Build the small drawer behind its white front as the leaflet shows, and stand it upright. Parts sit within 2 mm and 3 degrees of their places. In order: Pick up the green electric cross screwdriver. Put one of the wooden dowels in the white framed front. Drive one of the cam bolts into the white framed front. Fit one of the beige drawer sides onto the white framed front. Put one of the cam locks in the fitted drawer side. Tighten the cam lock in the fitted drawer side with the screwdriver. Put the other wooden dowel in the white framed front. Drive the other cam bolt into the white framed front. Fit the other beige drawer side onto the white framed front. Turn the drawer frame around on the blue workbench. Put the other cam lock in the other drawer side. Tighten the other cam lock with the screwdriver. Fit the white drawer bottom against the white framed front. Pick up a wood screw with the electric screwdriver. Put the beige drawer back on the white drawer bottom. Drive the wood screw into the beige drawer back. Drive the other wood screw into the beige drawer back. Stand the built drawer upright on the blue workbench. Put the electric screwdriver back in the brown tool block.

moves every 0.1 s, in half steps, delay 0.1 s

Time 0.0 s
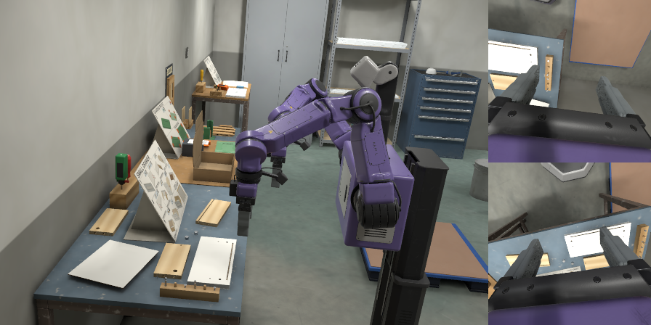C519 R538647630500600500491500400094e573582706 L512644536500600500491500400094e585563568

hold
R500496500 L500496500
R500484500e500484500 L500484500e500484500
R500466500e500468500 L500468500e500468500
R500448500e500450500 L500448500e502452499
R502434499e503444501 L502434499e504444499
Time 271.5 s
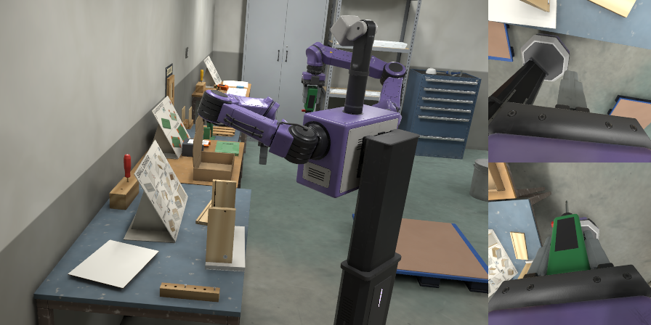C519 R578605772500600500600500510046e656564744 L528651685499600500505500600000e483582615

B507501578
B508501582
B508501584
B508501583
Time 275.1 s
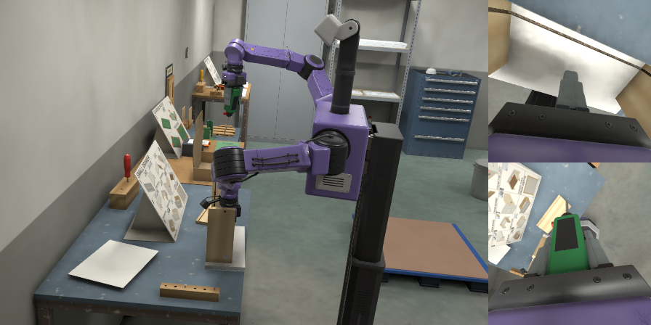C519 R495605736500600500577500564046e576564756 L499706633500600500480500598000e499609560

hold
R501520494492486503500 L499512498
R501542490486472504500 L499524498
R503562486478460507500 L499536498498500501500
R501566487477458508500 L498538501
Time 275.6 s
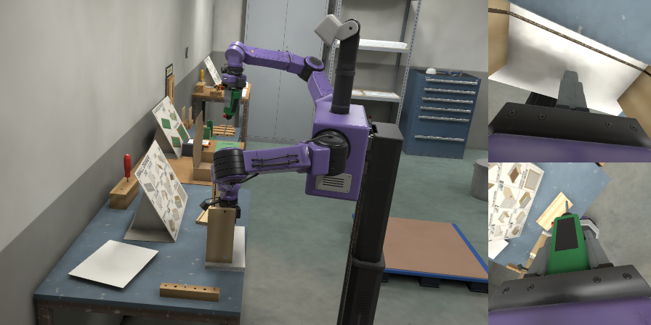C519 R495609735499600496571504570046e576566757 L498708632500600500480500598000e499610560

R503568486477456508500 L500528500
R503568486477456508500 L500516500
R503566483478456510500 L501508497
R503566483478456510500 L501508497
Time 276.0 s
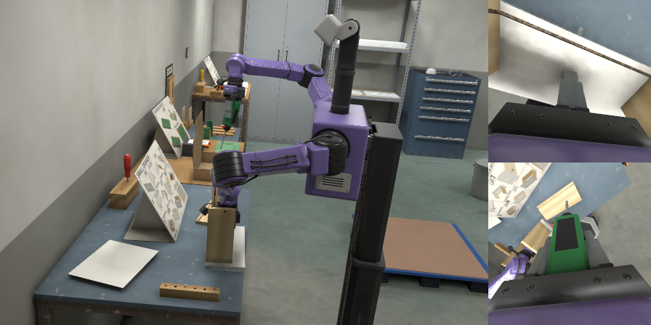C519 R495621733497598482551517584046e578574762 L498712633500600499480501598000e499612562

R505566485478458510500 L502510499
R505566485478456510500 L500512500
R505566485477458513500 L501512502
R503566486475458514500 L500514500
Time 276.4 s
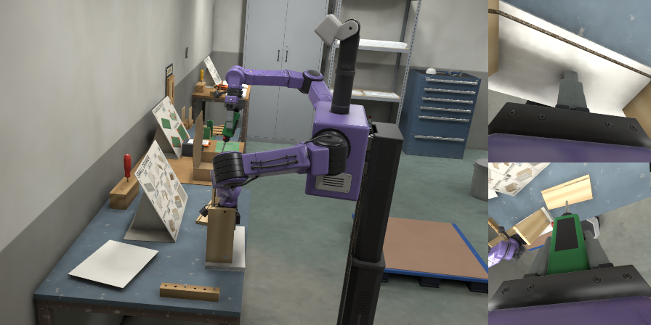C519 R496632730498595469528530591046e579581765 L498713632500600499480500598000e499613562

R501568487477458515500 L500518500
R500568488478460517500 L500522500
R500568488477460520500 L500526500
R500568488475462521500 L500530500
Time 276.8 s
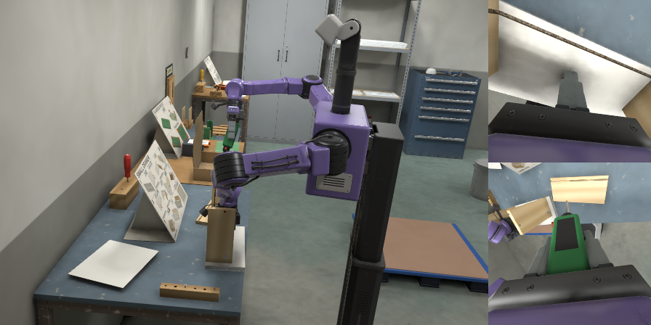C519 R497643728499590457503543590046e579587766 L498714632500600500480500598000e499613562

R500568488477462523500
R498568489477462523500
R497568488478462524500
R497568488475464524500
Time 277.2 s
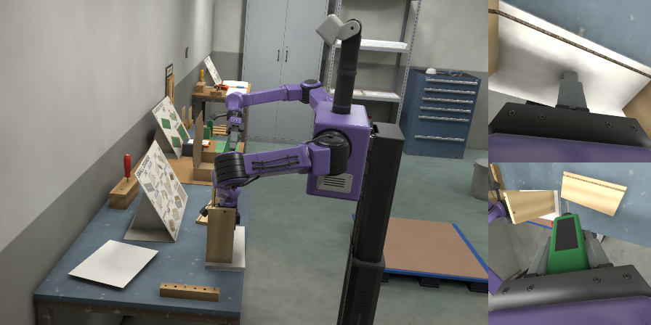C519 R497654725499583445478553582046e579591767 L498714632500600500480500598000e499613562

R498568489476464525500
R498568489476466525500
R498568489475466528500
R498566489475468528500
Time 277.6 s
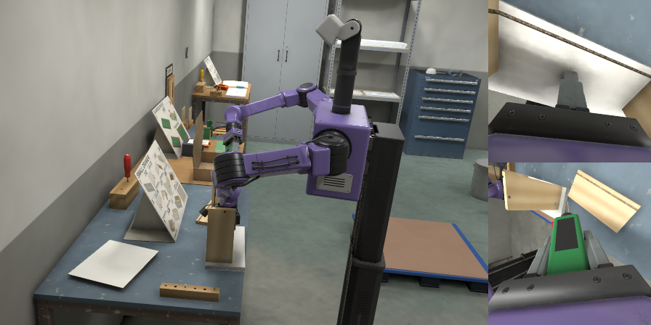C519 R498665723500575434455559567046e576596767 L498714632500600500480500598000e499613562

R498566489476468530500
R498566489476470533500
R498568489476470533500
R498568489475472535500
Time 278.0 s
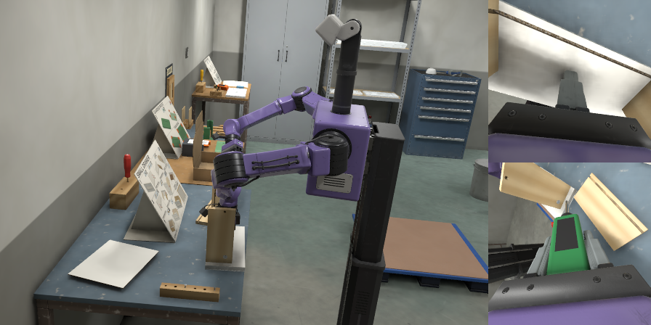C519 R498675721500565424434557549046e572600766 L498714632500600500480500598000e499613562

R498568489475474535500
R498568489475476535500
R499566491475476535500
R499566491476476537500
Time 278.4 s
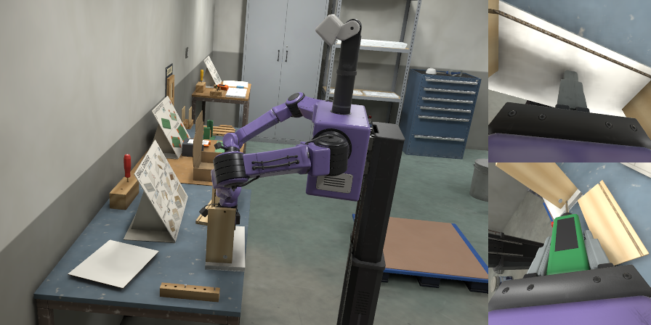C519 R498686719501554416418548531046e567607764 L498714632500600500480500598000e499613562

R499566491475478538500
R498566489475478538500
R500566488475478538500
R501564483477478534500e467580457
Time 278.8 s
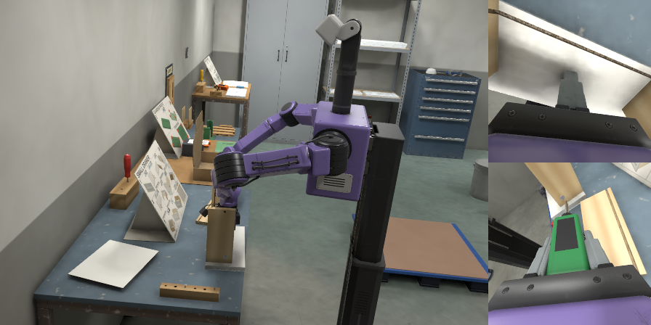C519 R499697717502542409406532513046e560617760 L498714632500600500480500598000e499613562

R500552464481482526500e484572465
R499536448488488518500e496554476
R499520451
R497508471496498505500
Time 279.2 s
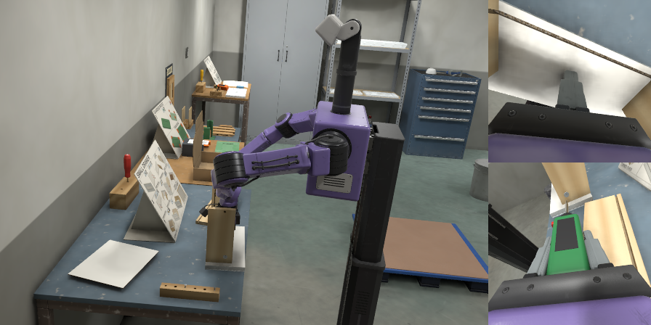C519 R499705711505534406402519501046e556629754 L498714632500600500480500598000e499613562

R496502491
hold
hold
hold
hold
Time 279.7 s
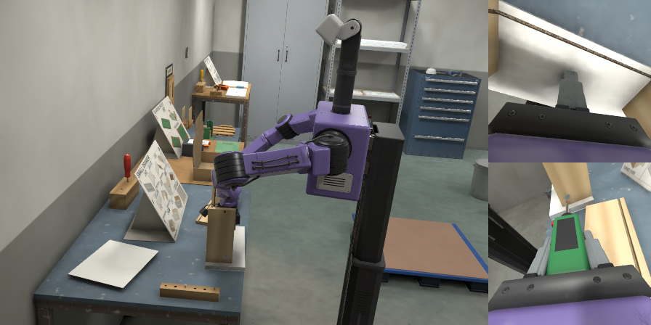C519 R499705709505533406401517501046e557630754 L498714632500600500480500598000e499613562

hold
R492504503
hold
R492504503
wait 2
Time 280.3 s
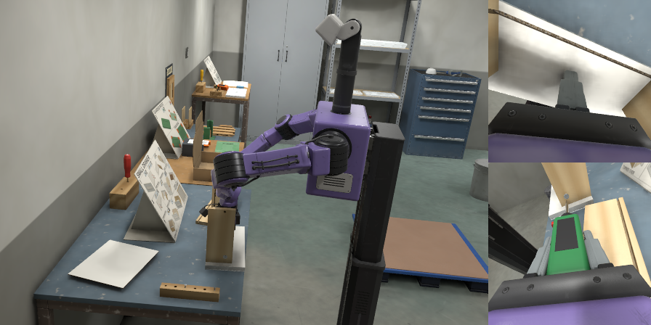C519 R499705709505533406401517501046e556630753 L498714632500600500480500598000e499613562

R496502493
R495500484
R495500477
R495500477
R496500483
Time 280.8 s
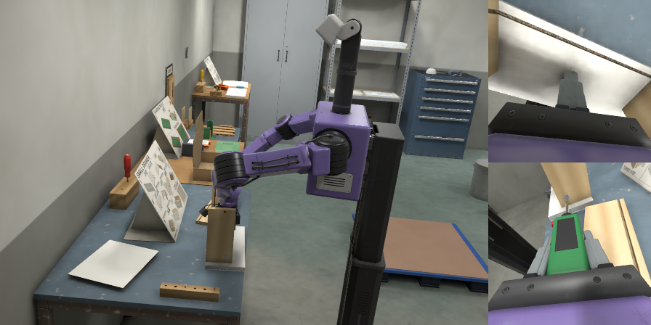C519 R499705707505533406401517501046e556630753 L498714632500600500480500598000e499613562

hold
hold
hold
hold
R495502496
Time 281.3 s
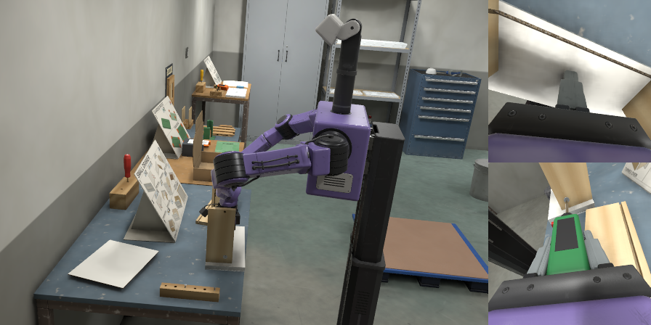C519 R499705705505533406401517501046e556630753 L498714632500600500480500598000e499613562

R495502492
R496502486
R496502486
R497502488
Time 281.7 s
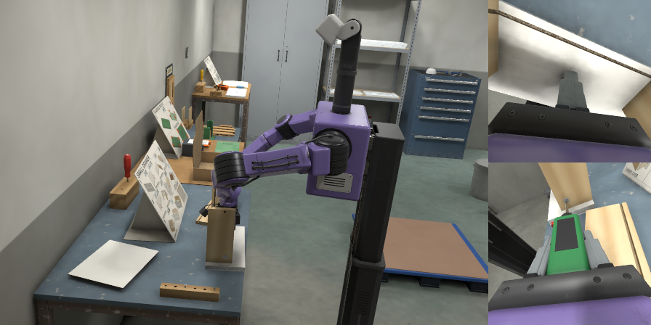C519 R498705704505533406401517501046e556630753 L498714632500600500480500598000e499613562

R496502486
R496502483
R496502479
R495502477
